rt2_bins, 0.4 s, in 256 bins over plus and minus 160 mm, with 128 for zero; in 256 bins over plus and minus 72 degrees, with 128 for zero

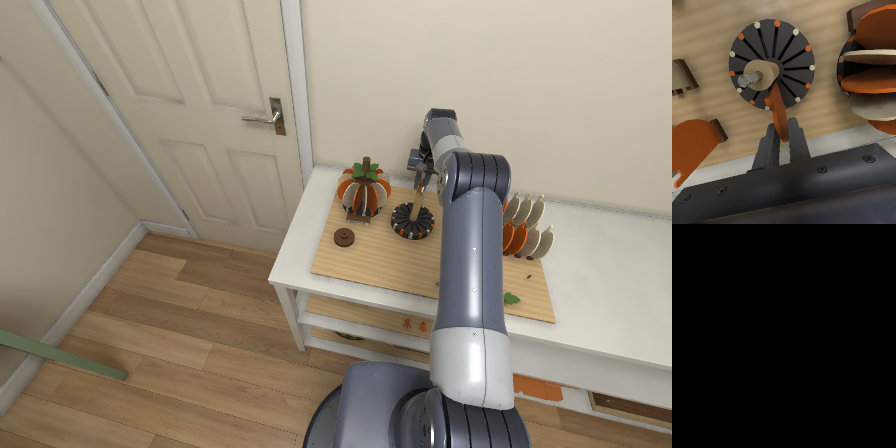R 720 53 940, -2 0 -100, 2 100 0, 14. Base. Camera 16 170 1588, 60 14 -79, 22 -97 0

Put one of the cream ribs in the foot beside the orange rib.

0 129 128 140 128 128 128 219 128 128 128
